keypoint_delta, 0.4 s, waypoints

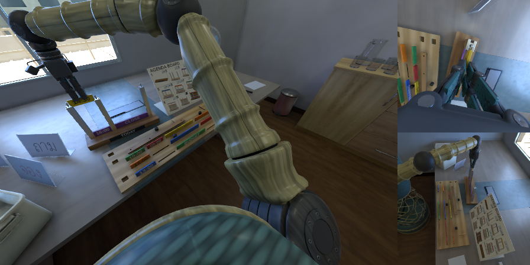R -523 284 527, 0 100 1, -62 -1 79, 5. Camera 545, 0 69 72, 100 0 0

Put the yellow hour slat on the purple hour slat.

R506531492488501517495498509
